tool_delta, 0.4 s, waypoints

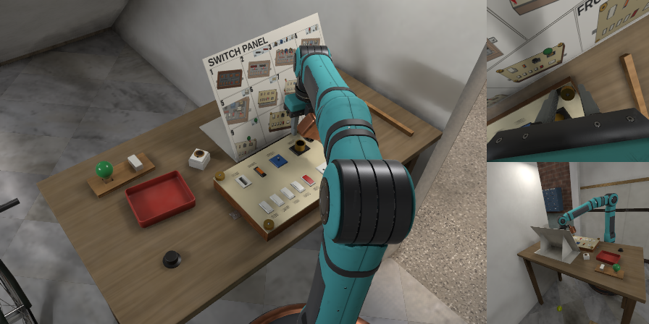R 183 817 915, 0 100 0, 93 0 37, 39. Base. Camera 1710, 1 72 69, 100 -2 0

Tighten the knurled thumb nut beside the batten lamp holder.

R500500500500500390501 B500500500
